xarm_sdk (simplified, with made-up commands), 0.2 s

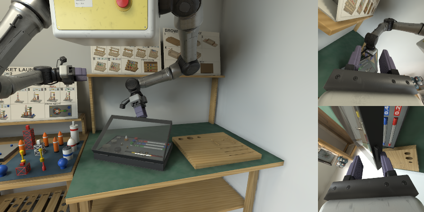R 242 -53 189, -45 -36 -82, 89 -17 -41, 46. L 255 250 391, 47 -88 0, -76 -41 50, 47. Base. Camera -562 -199 422, 97 7 -22, 7 -100 2
right.set_servo_cartesian([242.2, -52.9, 189.2, -153.2, 23.5, 90.6])
right.set_gripper_position(412)
left.set_servo_cartesian([255.0, 249.9, 390.6, 89.8, -59.9, 28.3])
left.set_gripper_position(423)
base.move(0.0, 0.0, 0.0)

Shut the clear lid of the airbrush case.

right.set_servo_cartesian([265.5, -57.1, 155.0, -145.3, 21.7, 93.6])
left.set_servo_cartesian([254.9, 249.8, 390.7, 89.8, -59.9, 28.3])
base.move(0.1, 0.0, 0.0)
